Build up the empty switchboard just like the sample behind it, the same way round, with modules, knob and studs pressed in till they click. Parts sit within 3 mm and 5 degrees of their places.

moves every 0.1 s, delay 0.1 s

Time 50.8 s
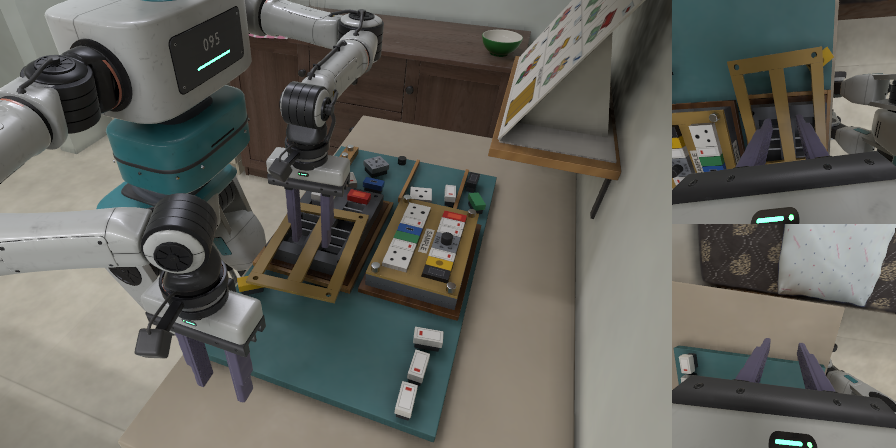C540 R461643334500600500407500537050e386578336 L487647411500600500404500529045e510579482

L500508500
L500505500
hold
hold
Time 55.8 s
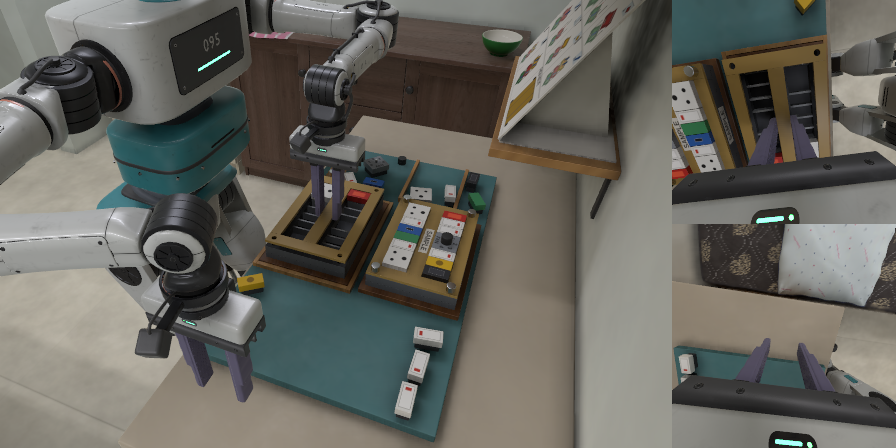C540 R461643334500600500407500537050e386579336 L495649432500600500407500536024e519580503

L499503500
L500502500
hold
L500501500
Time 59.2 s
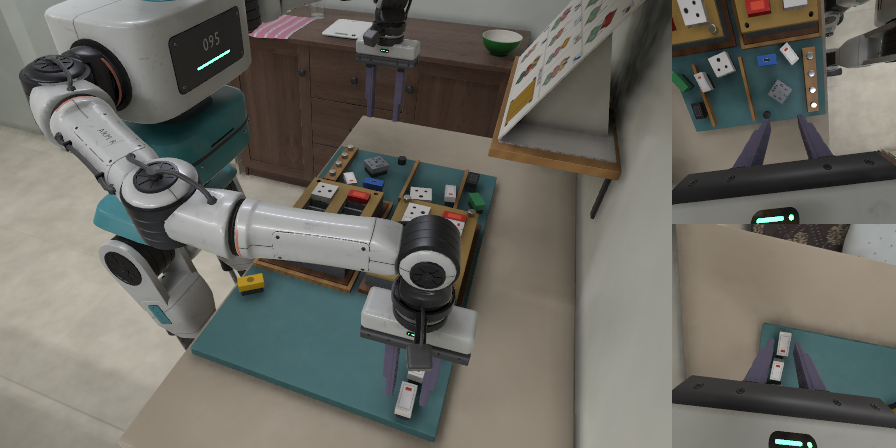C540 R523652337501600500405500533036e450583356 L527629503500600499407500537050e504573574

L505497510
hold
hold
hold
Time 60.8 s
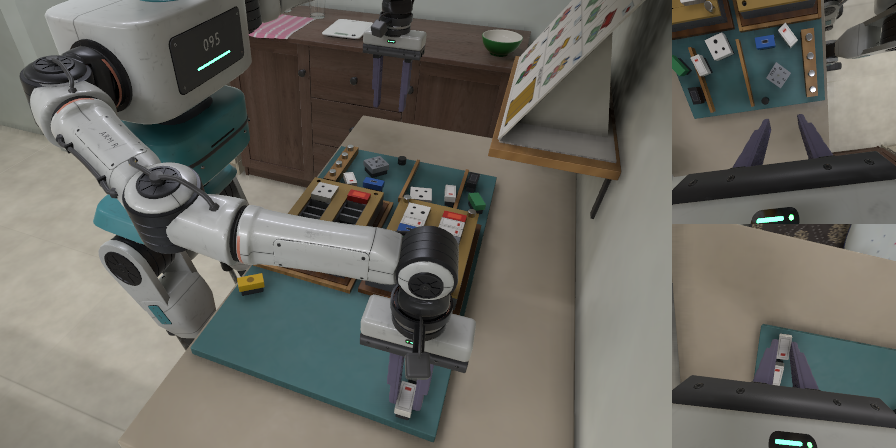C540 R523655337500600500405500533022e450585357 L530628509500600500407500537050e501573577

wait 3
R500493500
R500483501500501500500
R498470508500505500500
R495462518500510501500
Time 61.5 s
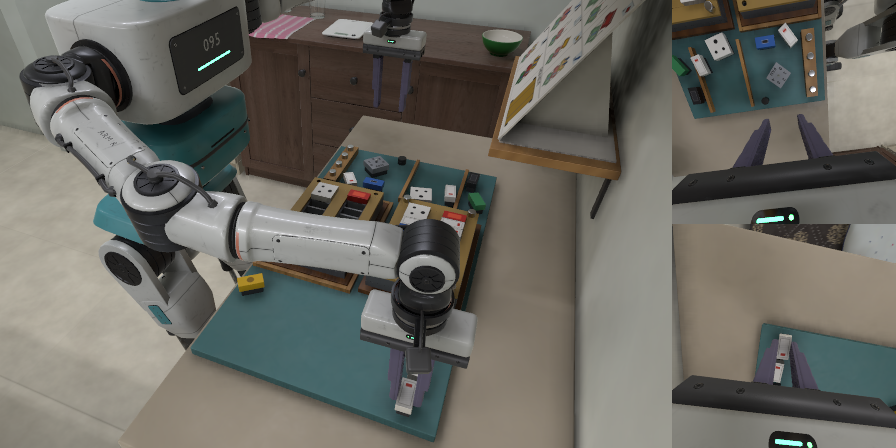C540 R523652337501600500406501533022e450583356 L530628509500600500407500537050e501573577

R490469535500519501500
R485482550501527500500
R482491558501532500500
R482496561501534501500
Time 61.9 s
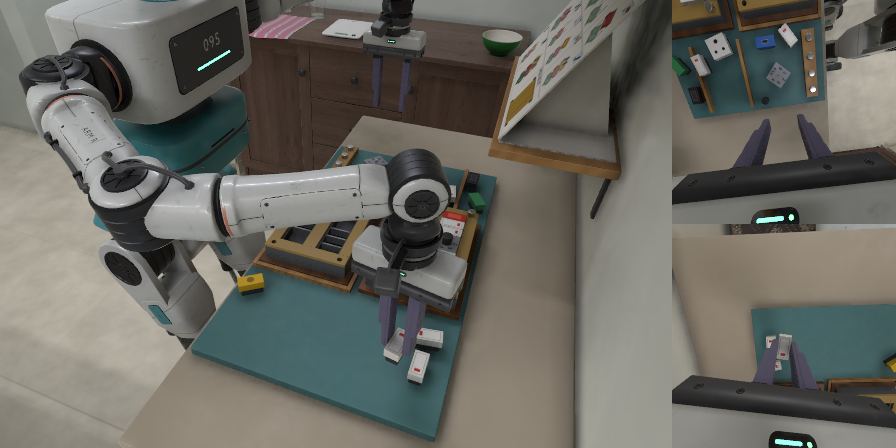C540 R519639351501600499418501558022e444580351 L530628509500600500407500537050e501573577

R482499563501534501500
R482499563502535501500
R482499562502535500500
R483499562501534500500
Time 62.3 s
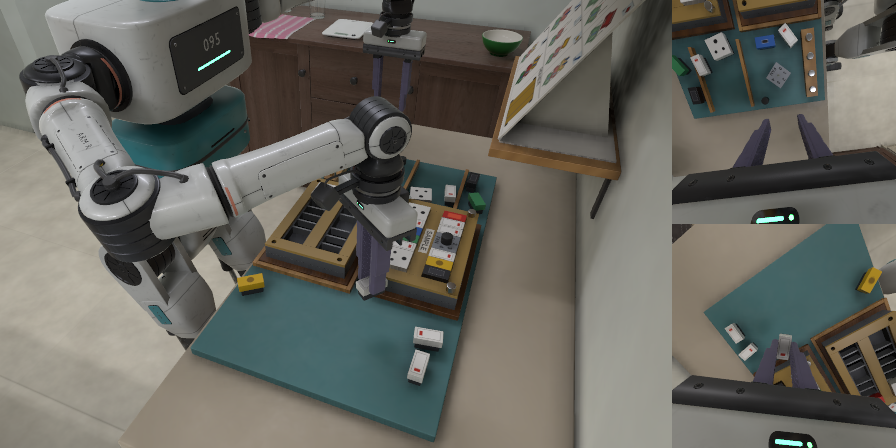C540 R511637379500600499458501591022e442582350 L530628509500600500407500537050e501573577

R483499563501534501500e517500514
R482498562501534501500e519496516
R483498556501532501500e519497517
R487500547501527500500
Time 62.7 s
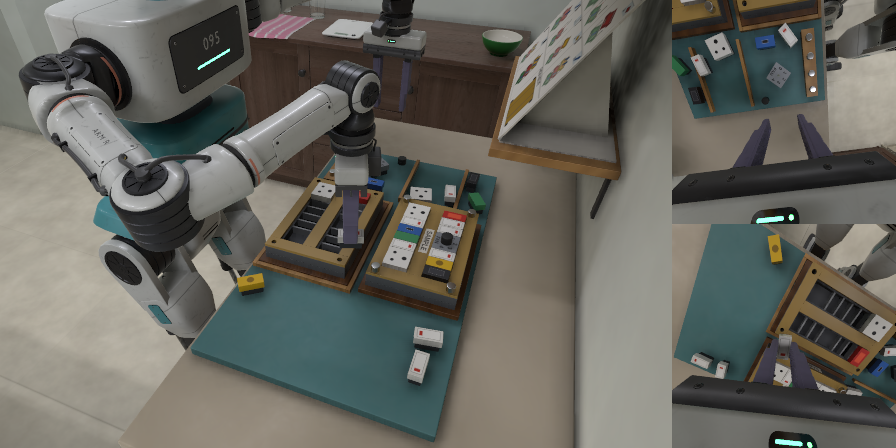C540 R503636406500600499509501600022e449582356 L530628509500600500407500537050e501572577

R492503530501517500500
R496508513501508500500
R499513504
R500516501500501500500
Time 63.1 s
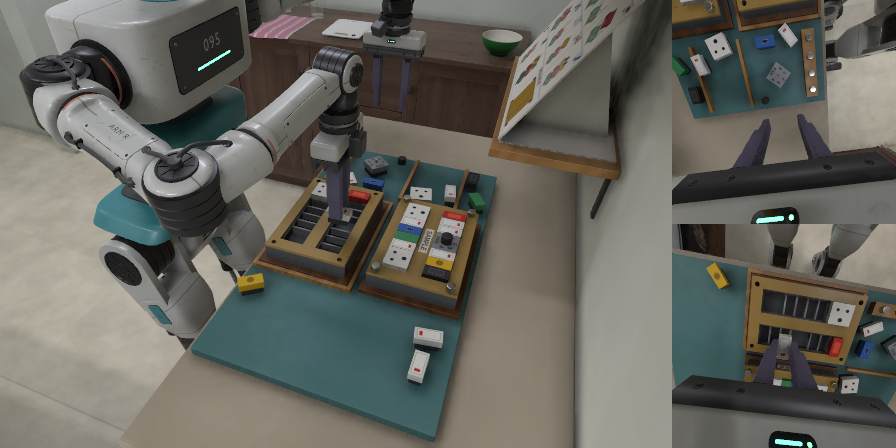C540 R499638420500600500536500593022e455583361 L530628509500600500407500537050e501573577

R500513500
R500508500
hold
hold
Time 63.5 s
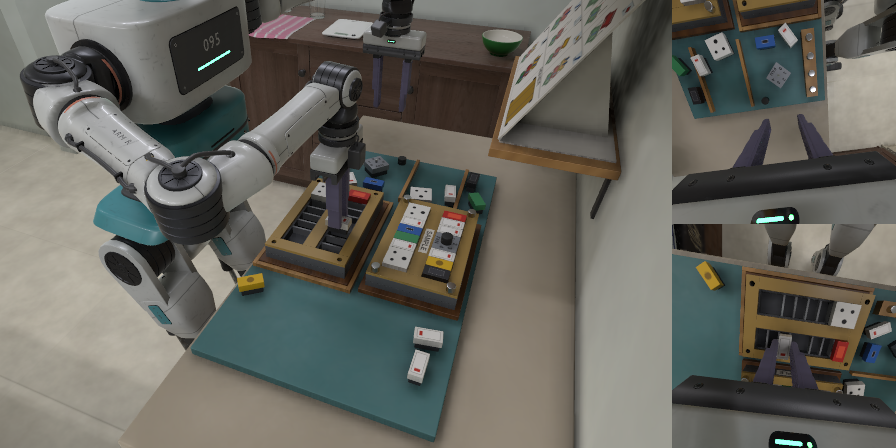C540 R499643421500600500537500593022e454586361 L530628509500600500407500537050e501573577

hold
R501502499
R501505499
R500506500
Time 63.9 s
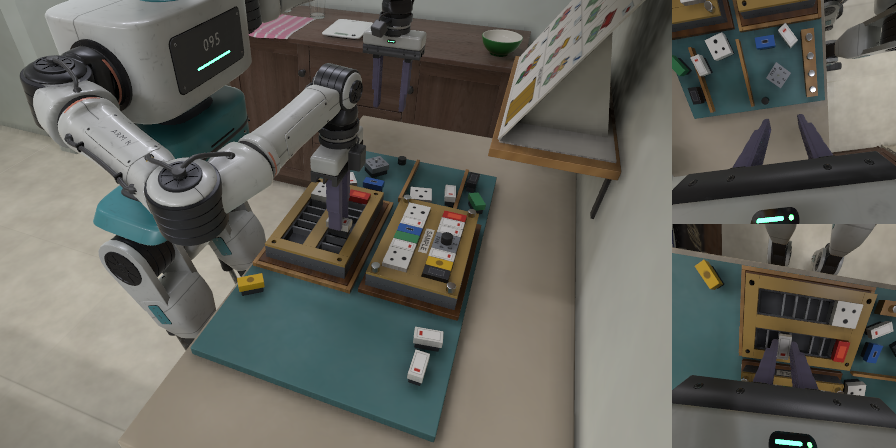C540 R499644420500600500537500593022e454586361 L530628509500600500407500537050e501573577

R499506500
hold
hold
hold
R500505500
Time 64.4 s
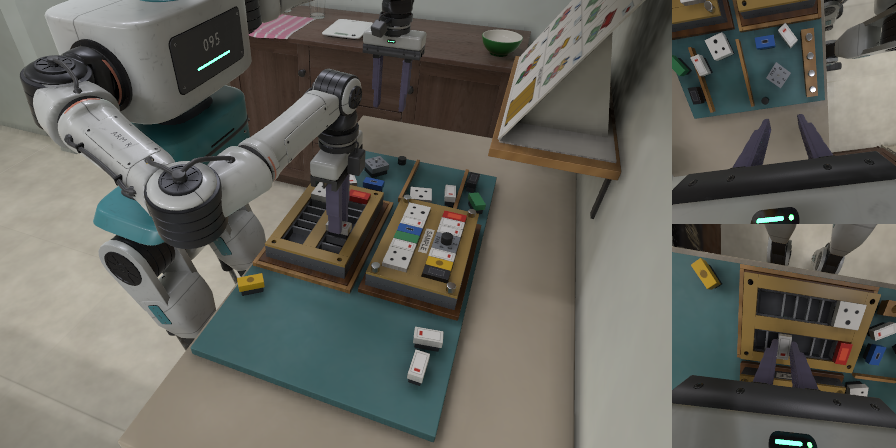C540 R499646420500600500537500593022e454587361 L530628509500600500407500537050e501573577

R500509500
R500511500
R500513500
R500516500
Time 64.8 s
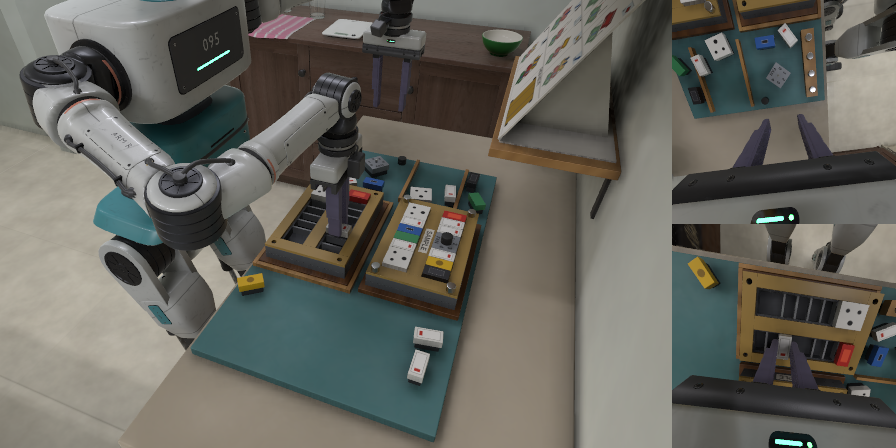C540 R499648420501600500537500593022e454588361 L530628509500600500407500537050e501573577

R500517499
hold
R500516499
hold
hold
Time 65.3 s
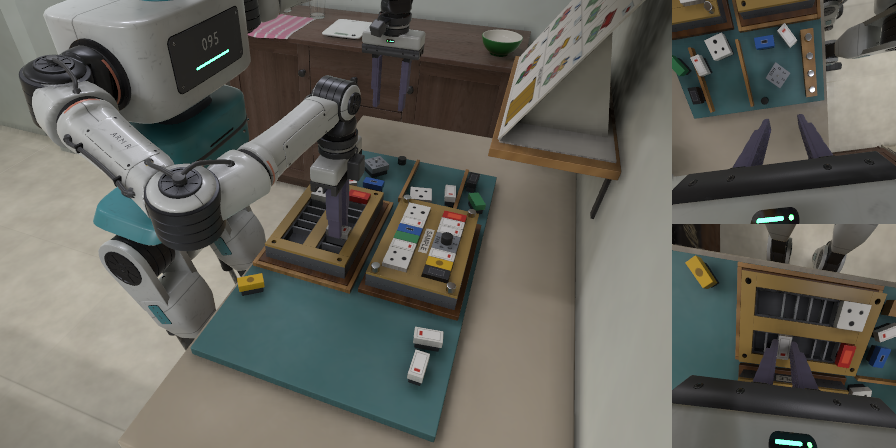C540 R499649420501600499537500593022e454589361 L530628509500600500407500537050e501573577

R500508500
R500502500500500501510
R500501500501500501509
hold
hold
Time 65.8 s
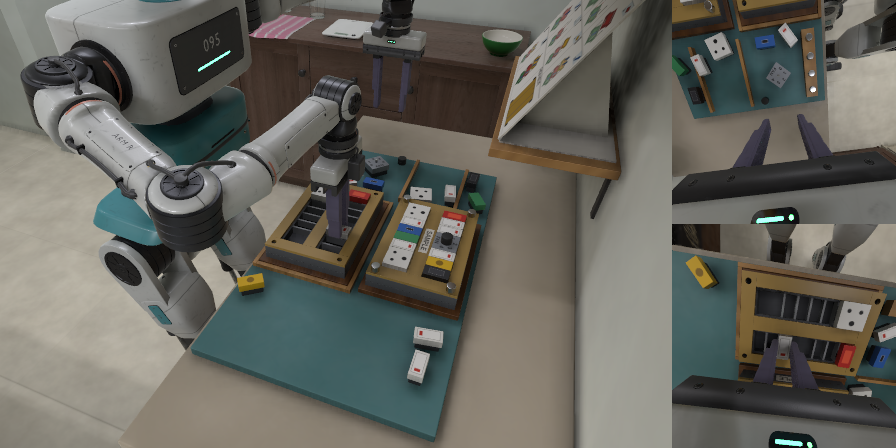C540 R499649420500600500537500593022e454589361 L530628509500600500407500537050e501573577

R500500500
hold
hold
hold
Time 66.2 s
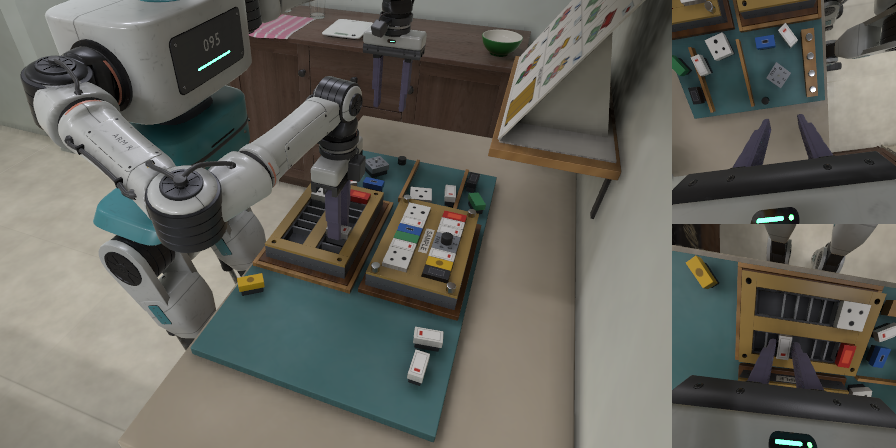C540 R499649420500600500537500593031e454589361 L530628509500600500407500537050e501573577

R501492499500500500529
R502485497500502500500
R508484486499510500500
R517487473500519500500
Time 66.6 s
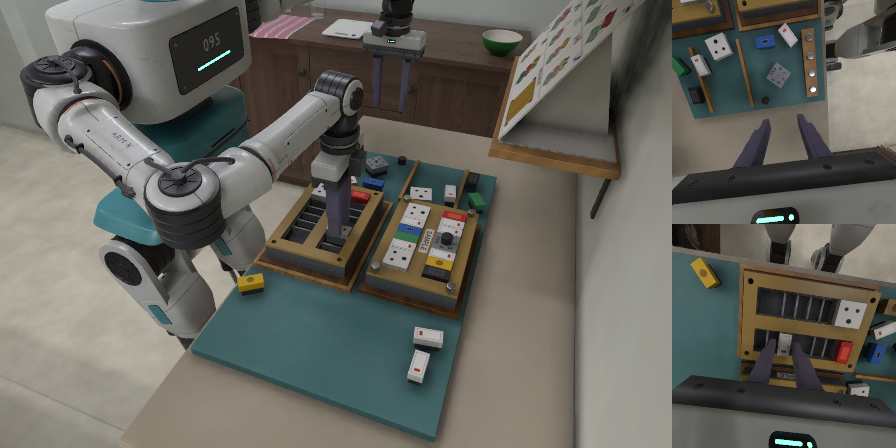C540 R500645420500600500538500592031e454587361 L530628509500600500407500537050e501573577

R526494460500529500500
R533500449500537500500
R536502445500540500500
R536503444500540500500
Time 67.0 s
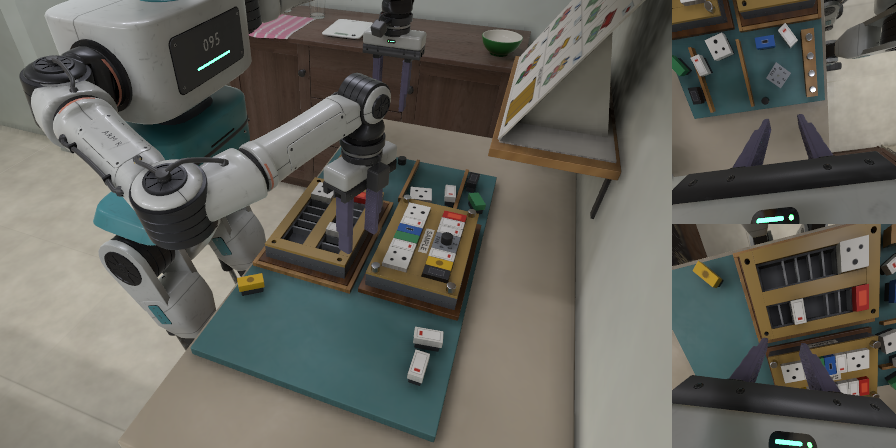C540 R510642403500600500573500568060e451585358 L530628509500600500407500537050e501573577

R536503445499540499500
R535503445499539499500
R534503448499537499500
R530503455499533499500
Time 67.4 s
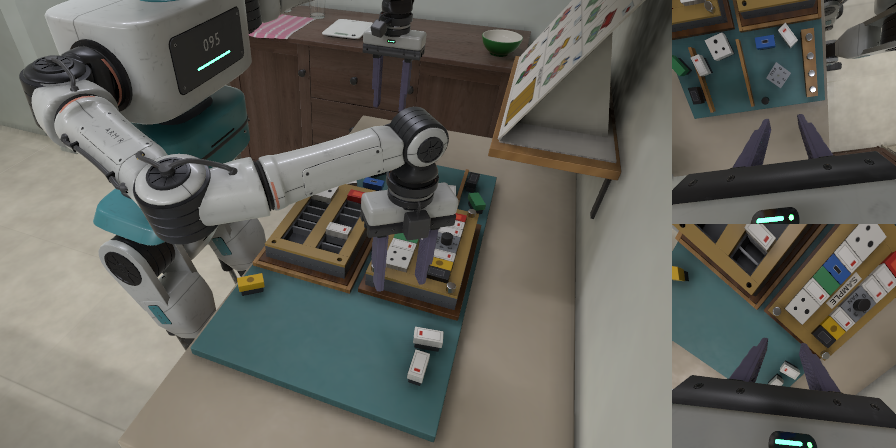C540 R526643378499600501599501514060e454583360 L530628509500600500407500537050e501573577

R520505471499521499500
R510508486499510499500
R505514495 L500500500
R502517499499501500500
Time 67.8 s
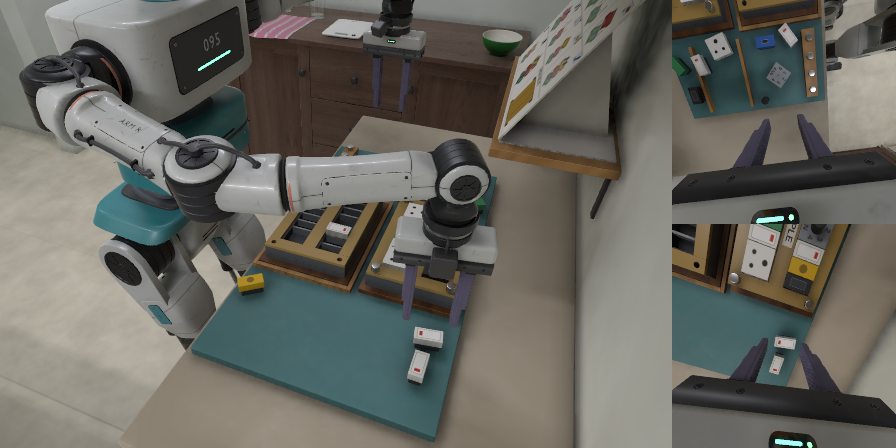C540 R534646364500600501598500479060e460582367 L530628509500600500407500537050e501573577

R500514500
R500508500
hold
hold
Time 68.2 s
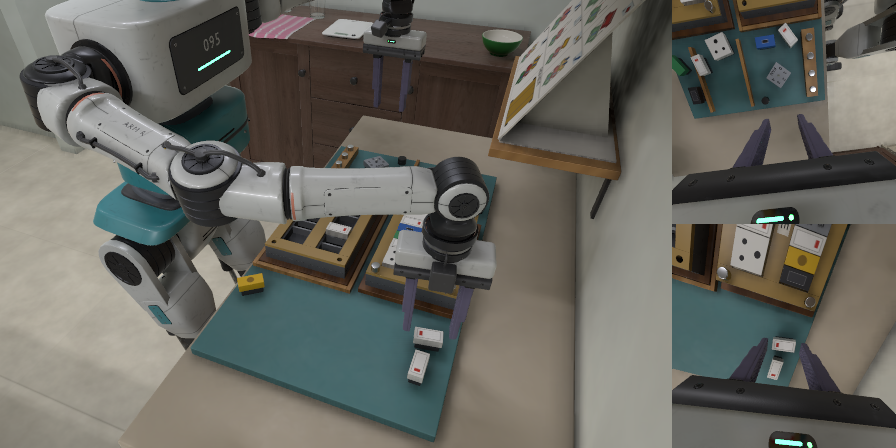C540 R535651364500600500597500478060e460584368 L530628509500600500407500537050e501573577

hold
R500504499
R500508499
R501509500
R501507500
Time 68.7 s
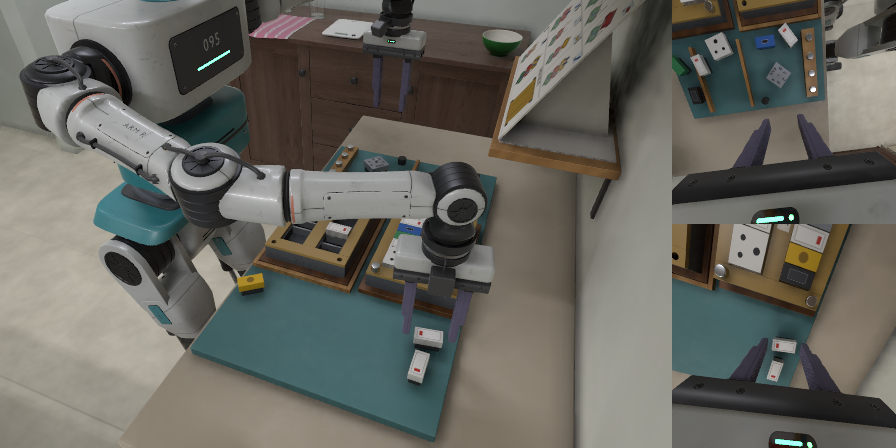C540 R535653364500600500598500478060e460585368 L530628509500600500407500537050e501573577

hold
hold
R500500500500500500460
R500500500500500500460
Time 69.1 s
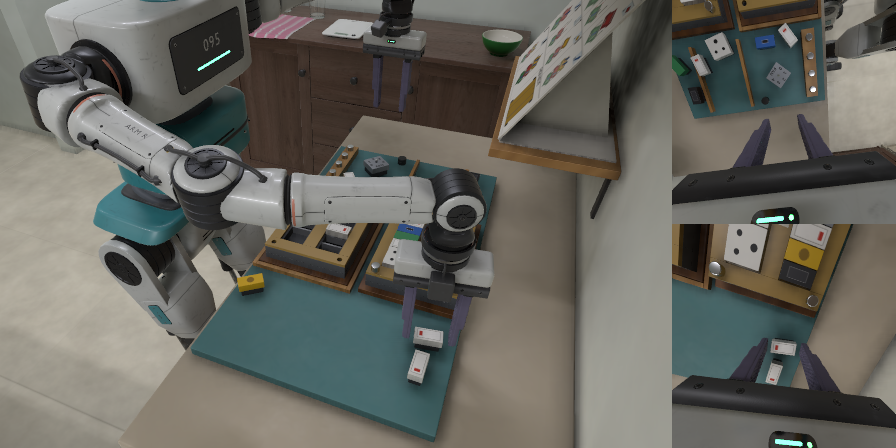C540 R535655364500600500598500478060e460586368 L530628509500600500407500537050e501573577

R500500500500500500460
hold
R500500500500500500460
R500500500500500500490
R500500500500500500490
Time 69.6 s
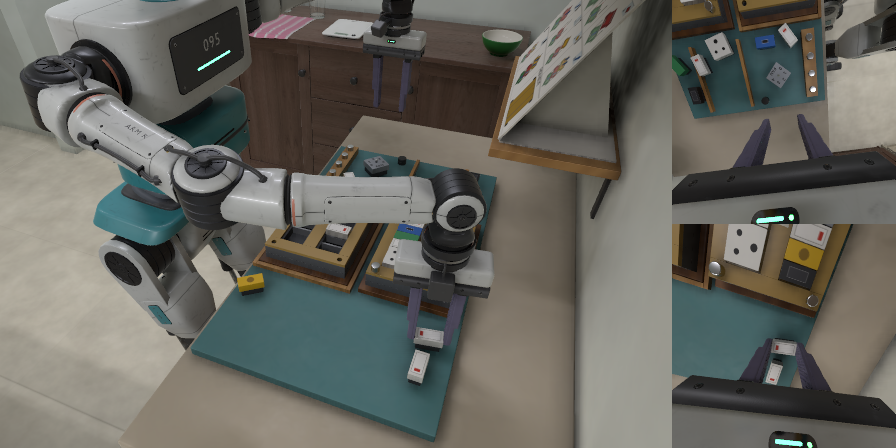C540 R535655364500600500598500478044e460586368 L530628509500600500407500537050e501573577

R500500500500500500490
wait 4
R498493504500496500500
R494484509500490500500
R488470519500479500500
R482461530500468500500
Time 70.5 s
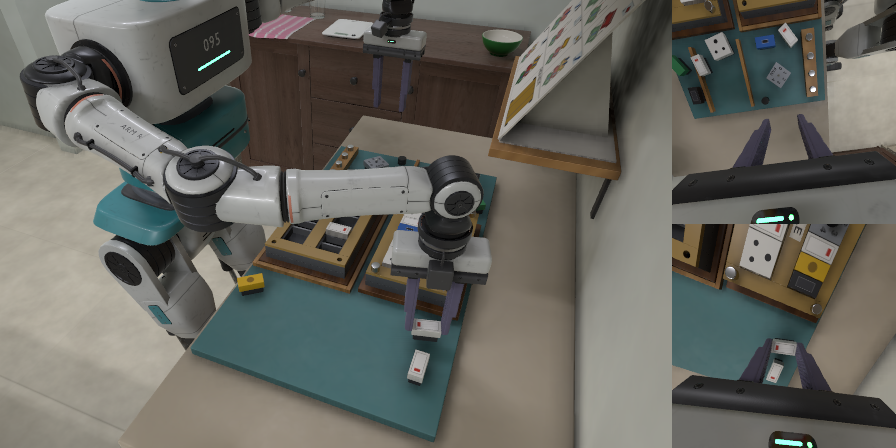C540 R533650367500600500599500489044e459585366 L530628509500600500407500537050e501573577

R479464536500461500500
R477473539501458501500
R476487540501457501500
R476497540500457501500
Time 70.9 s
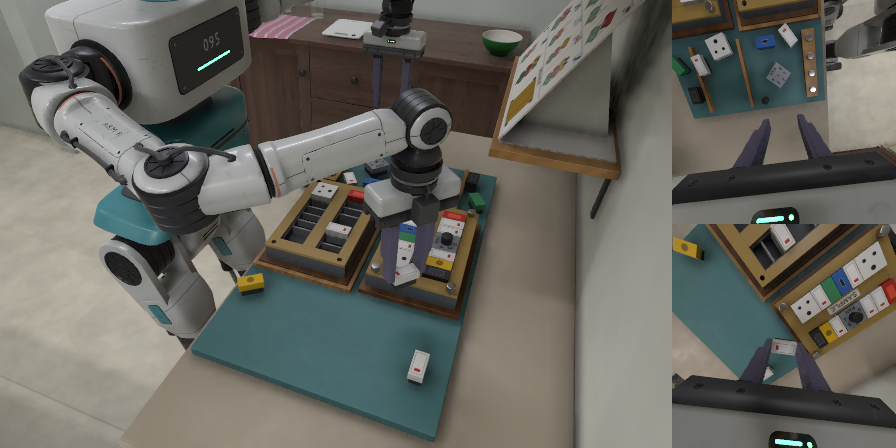C540 R524636383501600500588499548044e453580359 L530628509500600500407500537050e501573577

R476502540500457501500
R477502540501457501500
R477502540501457501500
R477502540500457501500
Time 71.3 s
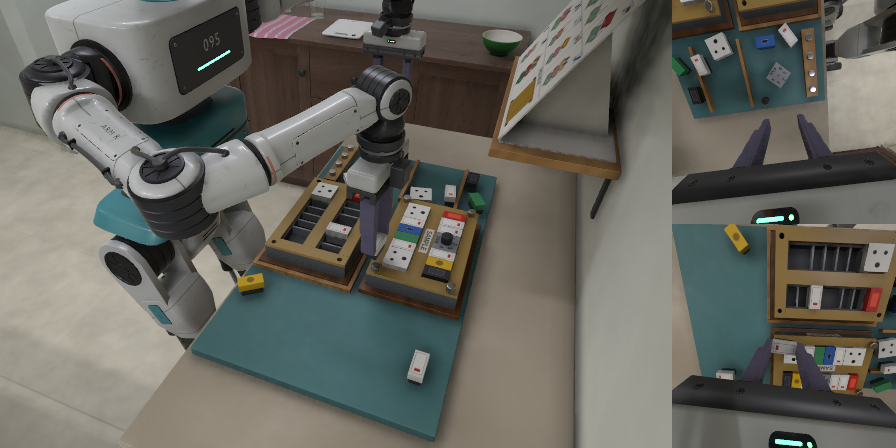C540 R513637400500600500539500592044e452581358 L530628509500600500407500537050e501573577

R477502540500457500500
R477502539501458500500
R477502539501458501500
R477501539500457501500
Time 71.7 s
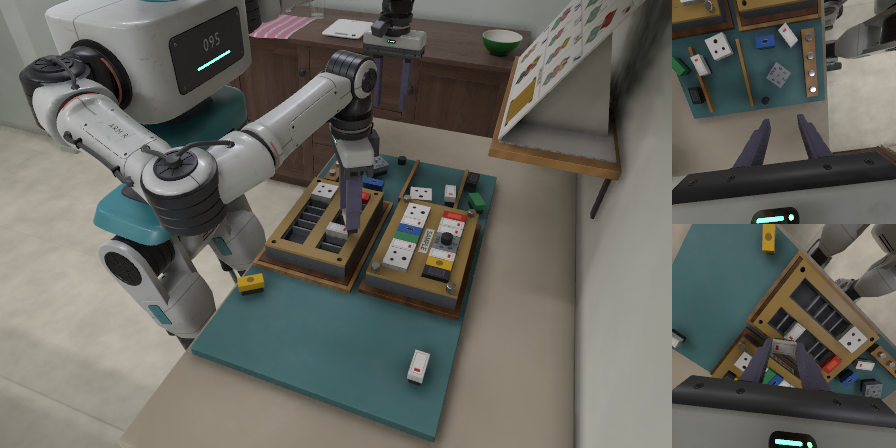C540 R503638418501600500474500597044e455582361 L530628509500600500407500537050e501573577

R477501539500457500500
R477501539500458500500
R479502535500462501500
R482502530500468501500
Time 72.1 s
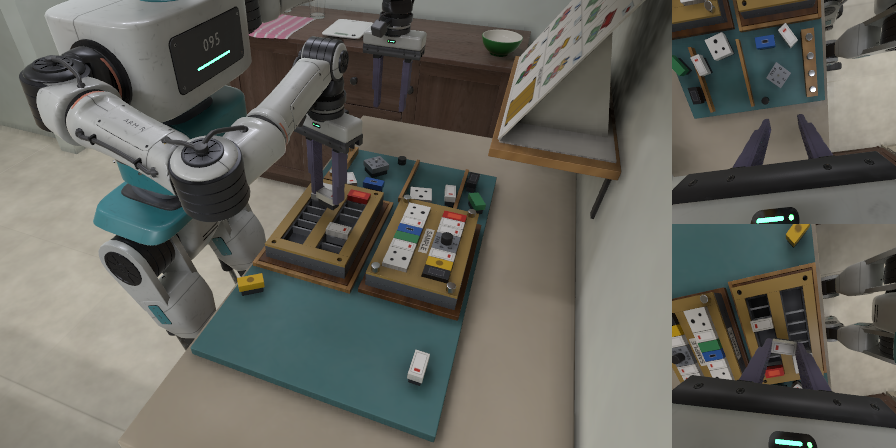C540 R493638436500600499420501560044e460582368 L530628509500600500407500537050e501573577

R489503519501479500500
R495506508501491500500
R499509502501497500500
R500511501
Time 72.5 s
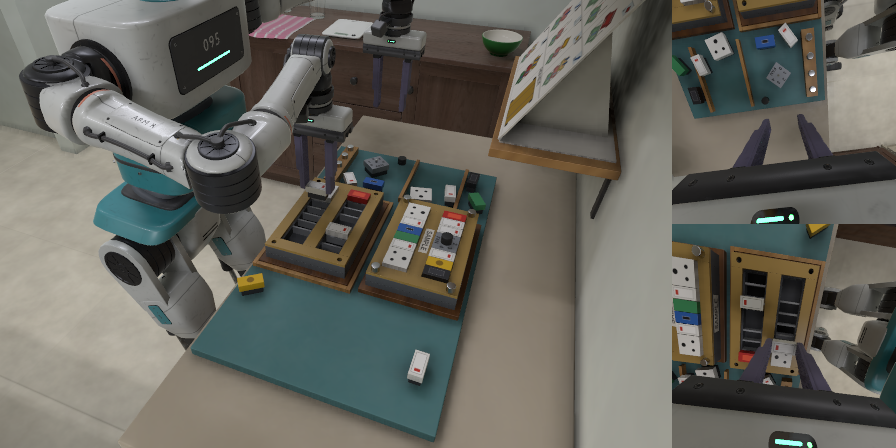C540 R489640443500600500407500537044e463583373 L530628509500600500407500537050e501573577

R500508500
R500505500500501500500
hold
hold
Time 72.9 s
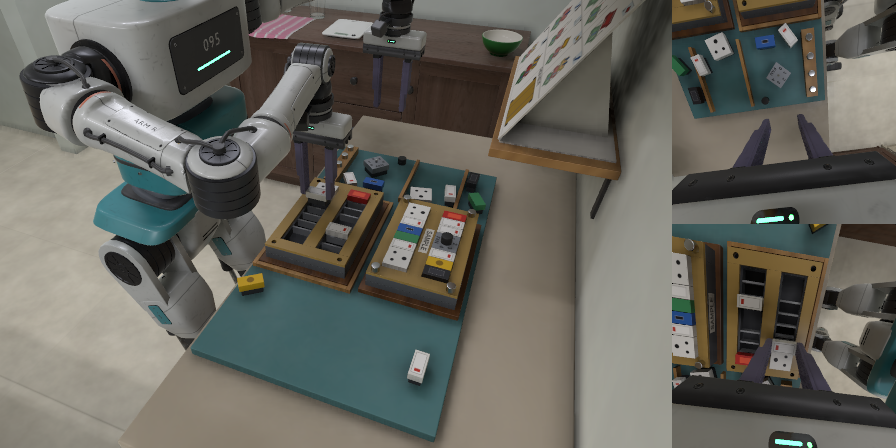C540 R489643443500600500407500537044e463585373 L530628509500600500407500537050e501573577

hold
R501502500
R501505500
R500506500
R500506499
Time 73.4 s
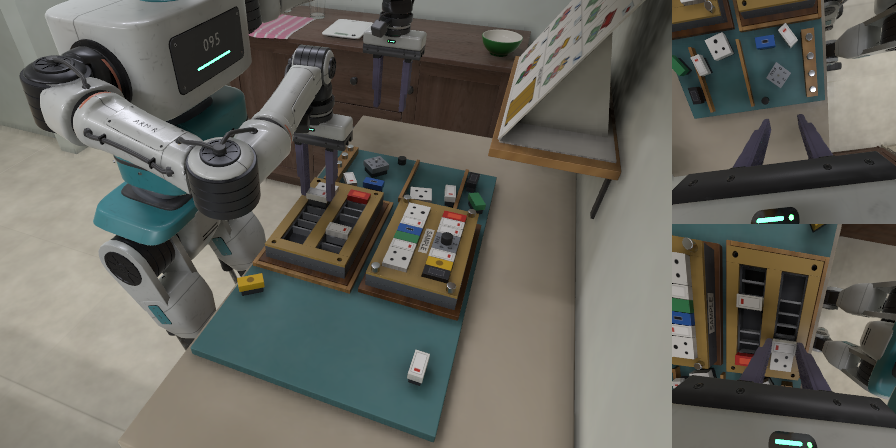C540 R489645443500600500407500537044e463586373 L530628509500600500407500537050e501573577

hold
hold
R500501499
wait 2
R500505499
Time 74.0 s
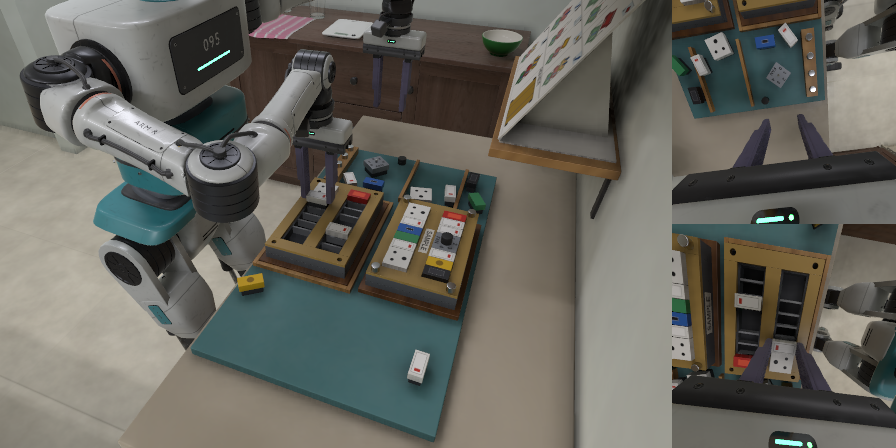C540 R489646443500600501407500537044e463587372 L530628509500600500407500537050e501573577

R500509499
R500512499
R500514499
R500516499
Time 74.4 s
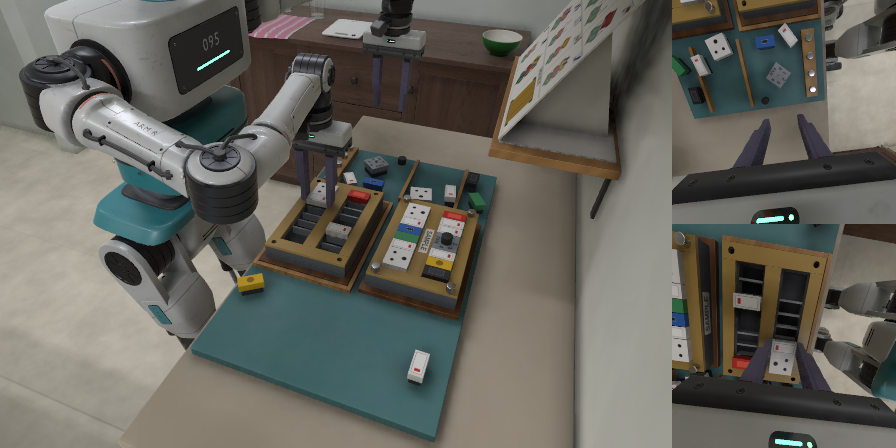C540 R489648443501600501407500537044e463587372 L530628509500600500407500537050e501573577

R500519499
hold
R500515499
hold
hold
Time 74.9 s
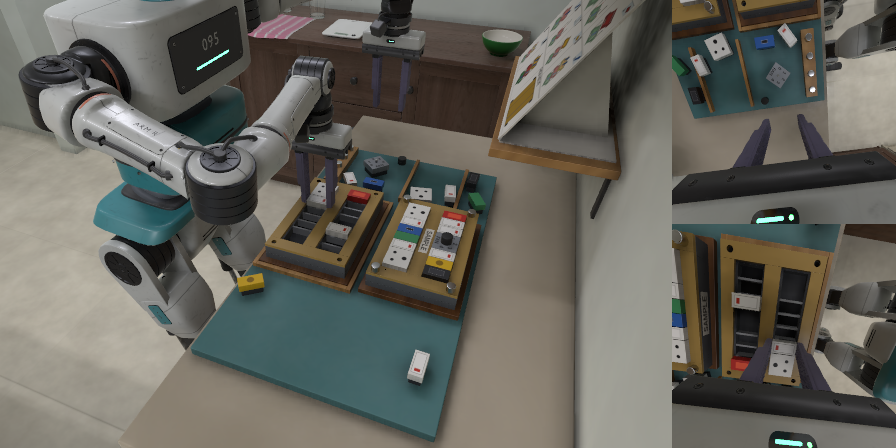C540 R489649443501600500407501537044e463588373 L530628509500600500407500537050e501573577

R500508499
R500502499500500501512
R500500499
hold
hold
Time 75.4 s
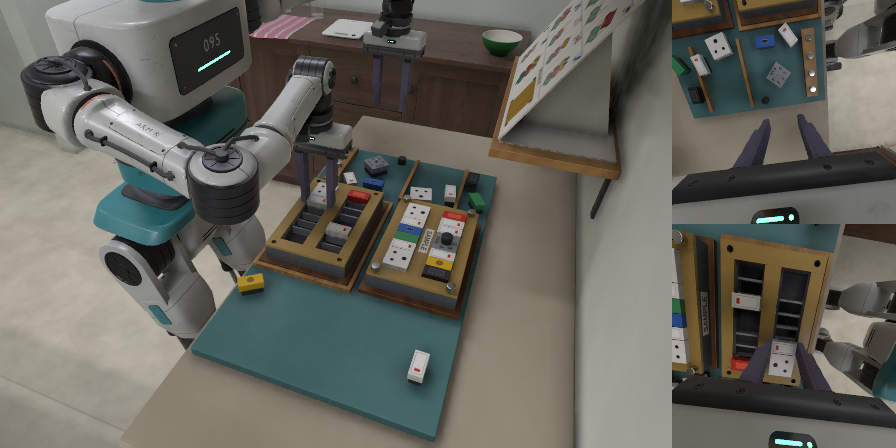C540 R489649443500600500407500537055e463588373 L530628509500600500407500537050e501573577

hold
hold
R497493495500498500500
R493486487500496500503
R484485472500490500500
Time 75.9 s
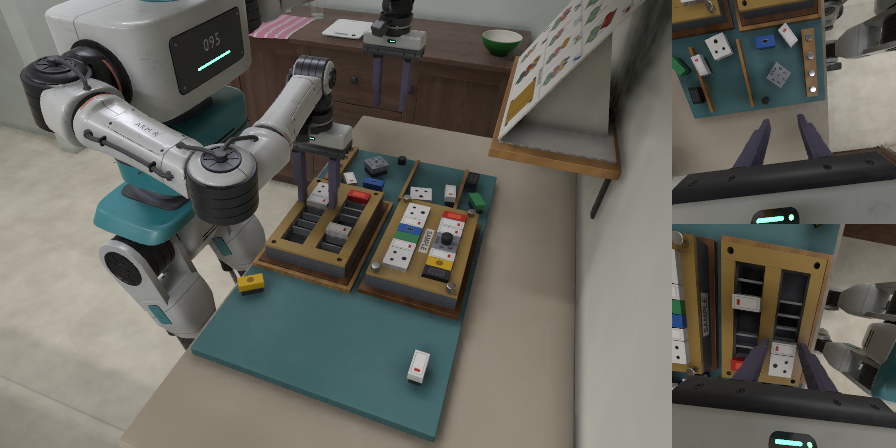C540 R489648442500600500407500536056e462587372 L530628509500600500407500537050e501573577

R476490456500484500500
R471497447500481500500
R469503444500480500500
R468506444499479500500
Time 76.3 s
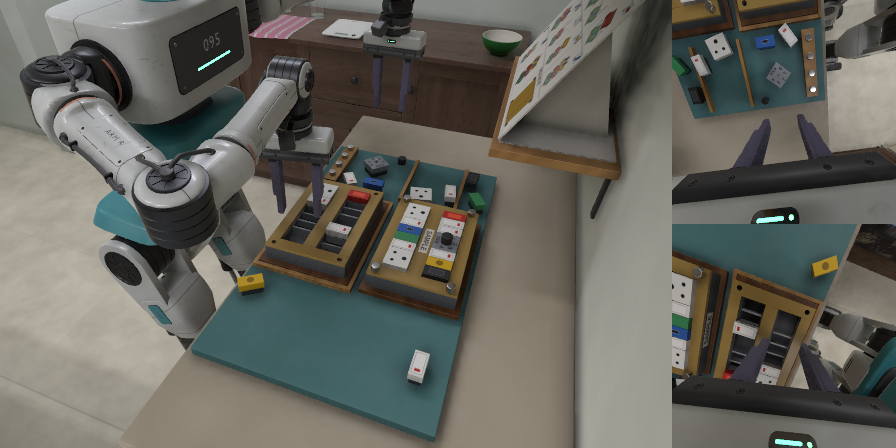C540 R479643424501600501401500515059e449585356 L530628509500600500407500537050e501573577

R469507444499479501500
R471506448499481501500
R475505455499484501500
R484506471499489501500
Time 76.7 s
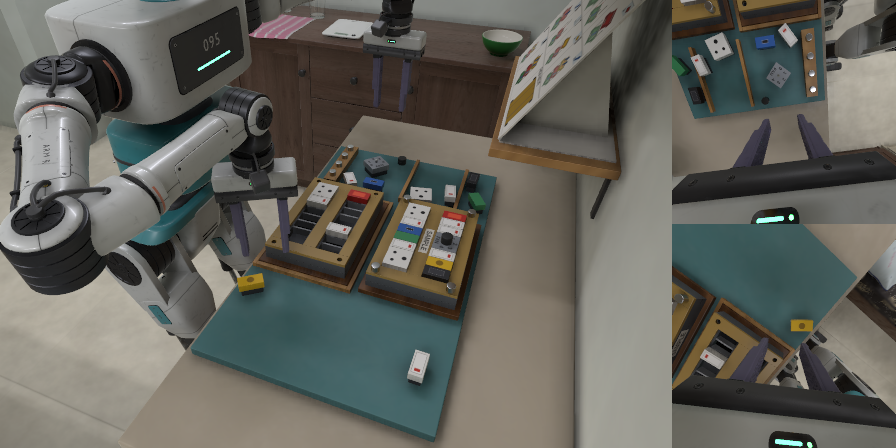C540 R465646400501600501401501484059e421585339 L530628509500600500407500537050e501573577

R493508487
R498510495499498500500
R499511498
R500509500
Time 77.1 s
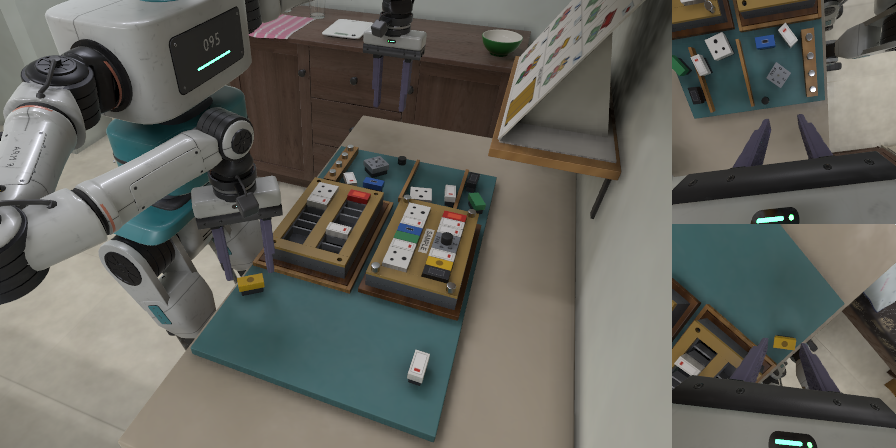C540 R461649392500600500403500474059e410585337 L530628509500600500407500537050e501573577

R501505501
R500502500
hold
R500500500
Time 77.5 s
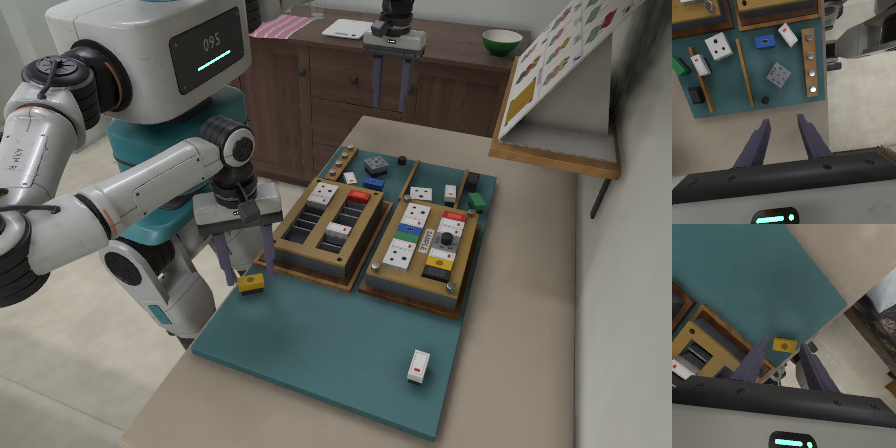C540 R461651392500600500404500474059e410586337 L530628509500600500407500537050e501573577

hold
R500501500
R499504500
R498508499500501500500
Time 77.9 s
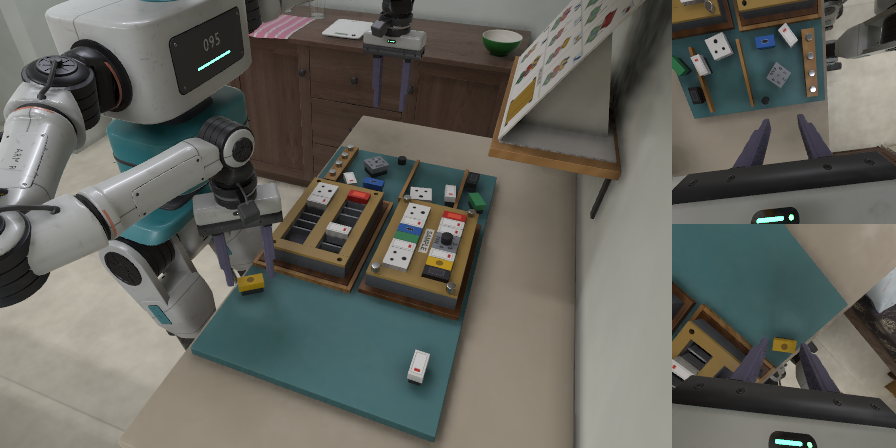C540 R461652392500600500404500474059e410586337 L530628509500600500407500537050e501573577

R499508499
R500507500
hold
hold
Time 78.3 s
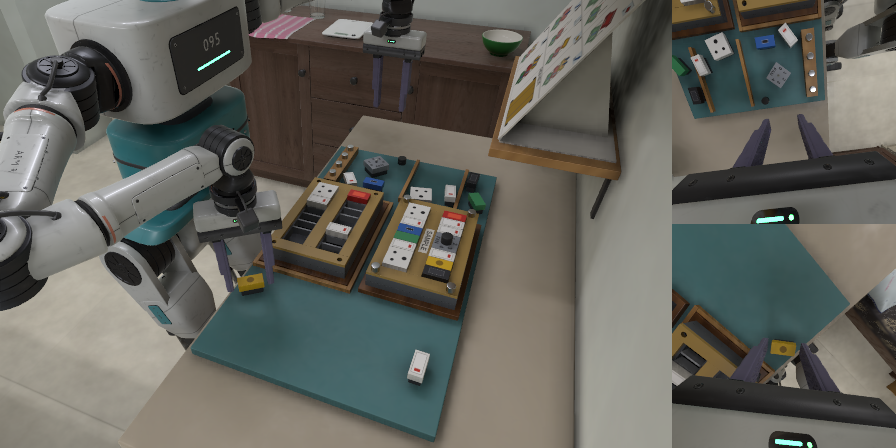C540 R460655392500600500403500475059e409587337 L530628509500600500407500537050e501573577

R500500500500500500460
R500500500500500500460
R500500500500500500460
R500500500500500500460
R500500500500500500490
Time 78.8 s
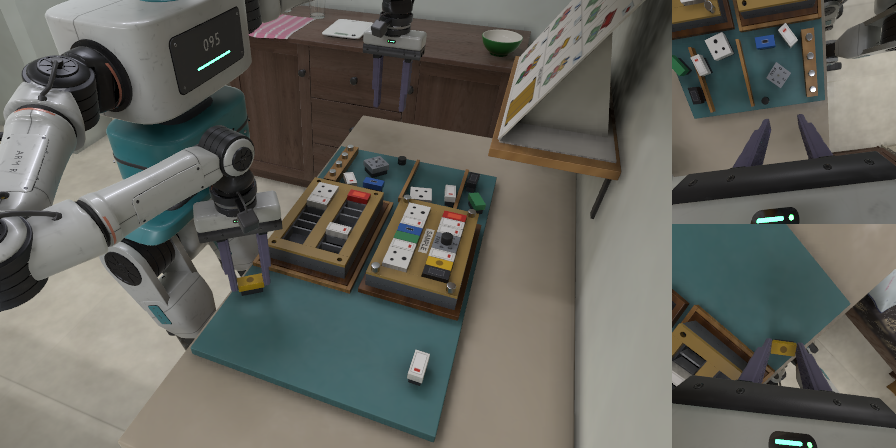C540 R460655392500600500403500475044e409587337 L530628509500600500407500537050e501573577

R500500500500500500490
R500500500500500500490
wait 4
R505491503500502500500
R513481508500506500500e520492503
R528470517500514501500e540489508
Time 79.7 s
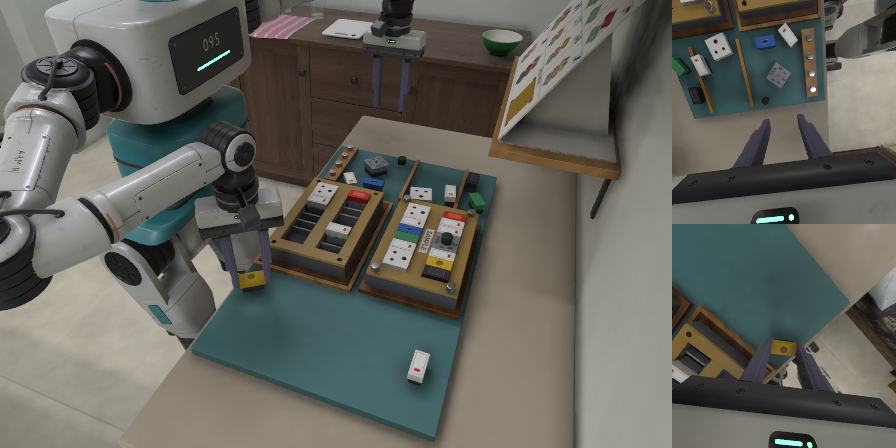C540 R462652393500600500403500477044e410587337 L530628509500600500407500537050e501573577

R542462525501521501500e555488516
R550469531500525500500e560489523
R552482532500526499500
R549490530500524499500
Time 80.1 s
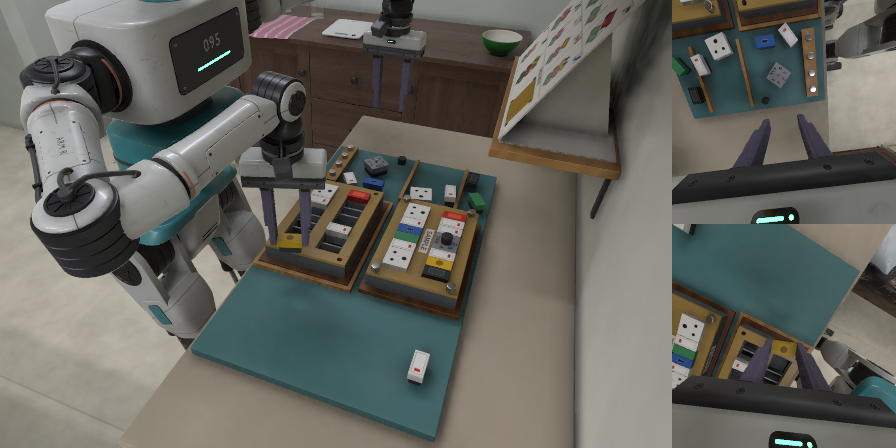C540 R481639404499600500400499510044e433582344 L530628509500600500407500537050e501573577

R543493526500521499500
R528500516500514499500
R513507507501507498500
R504513502
